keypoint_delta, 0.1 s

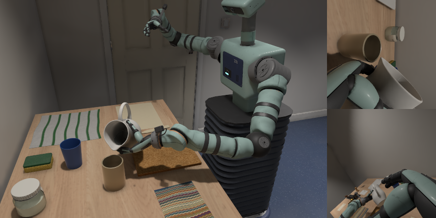R -26 196 1182, 48 32 -82, -86 0 -51, 81, tips 13 -10 103, 18 89 104, 3 90 105. L -149 467 729, -82 -33 46, 51 -79 34, 81, tips 11 10 103, 17 -86 105, 3 -88 105. Camera 624, 0 45 89, 100 0 0

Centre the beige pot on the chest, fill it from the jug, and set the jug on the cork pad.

R500500500501500501501500501 L500499499491504488505490503t506456501i499528502m501524499
